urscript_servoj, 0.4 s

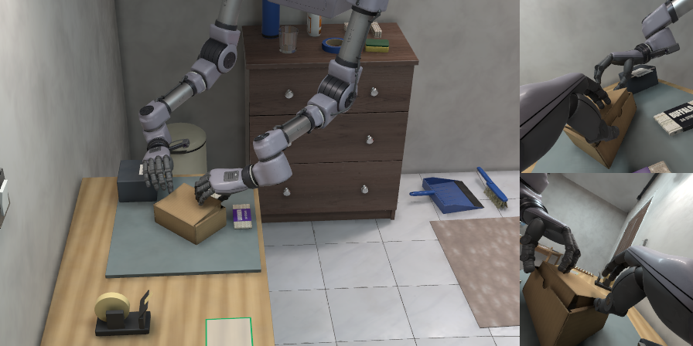R joints 12 4 64 101 -50 -95, 547 -75 106, 43 63 -65, 55 39 74, 44, tips 15 19 124, 23 78 125, 5 79 125, -14 79 122, -35 79 110. L joints 8 -7 80 55 -63 -60, 487 29 94, 5 -50 -87, -64 66 -41, 44, tips 15 -17 125, 23 -76 125, 5 -77 125, -13 -77 122, -34 -77 110. Torso joints 625. Base. Camera 1733 1215 1261, -65 -53 -54, -63 78 0
servoj([0.2085, 0.0657, 1.1128, 1.7545, -0.8701, -1.6555]) # right
rq_move(137) # right
set_thumb([0.015, 0.019, 0.124]) # right
set_index([0.023, 0.078, 0.125]) # right
set_middle([0.005, 0.079, 0.125]) # right
set_ring([-0.014, 0.079, 0.122]) # right
set_little([-0.035, 0.079, 0.110]) # right
servoj([0.1364, -0.1173, 1.3944, 0.9513, -1.1007, -1.0415]) # left
rq_move(138) # left
set_thumb([0.015, -0.017, 0.125]) # left
set_index([0.023, -0.076, 0.125]) # left
set_middle([0.005, -0.077, 0.125]) # left
set_ring([-0.013, -0.077, 0.122]) # left
set_little([-0.034, -0.077, 0.110]) # left
set_torso([0.625])
set_base([0.000, 0.000, 0.0000])

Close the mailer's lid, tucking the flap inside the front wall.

servoj([0.2111, 0.0637, 1.0983, 1.7639, -0.8721, -1.6713]) # right
rq_move(104) # right
set_thumb([0.014, 0.007, 0.125]) # right
set_middle([0.005, 0.078, 0.125]) # right
set_little([-0.034, 0.079, 0.110]) # right
servoj([0.1605, -0.1064, 1.3130, 0.9866, -1.0672, -1.0941]) # left
set_middle([0.005, -0.076, 0.125]) # left
set_ring([-0.014, -0.077, 0.122]) # left
